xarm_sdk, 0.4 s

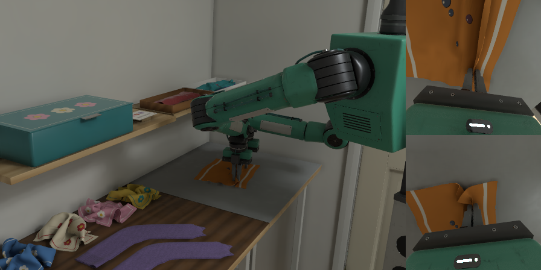R 671 -93 14, -1 -1 -100, -86 -52 1, 2. L 589 41 15, 0 0 -100, -86 -52 0, 6. Base. Camera -526 1200 689, 72 -63 -30, -65 -76 3
right.set_servo_cartesian([671.1, -93.0, 14.4, 179.3, -0.5, -58.9])
right.set_gripper_position(18)
left.set_servo_cartesian([589.2, 40.6, 15.3, 179.9, 0.2, -58.9])
left.set_gripper_position(50)
base.move(0.0, 0.0, 0.0)

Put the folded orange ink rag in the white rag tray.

right.set_servo_cartesian([671.1, -94.4, 38.4, 181.7, -0.8, -59.6])
right.set_gripper_position(15)
left.set_servo_cartesian([590.3, 41.0, 37.9, 182.1, 0.1, -59.1])
left.set_gripper_position(13)
base.move(0.0, -0.1, 0.0)
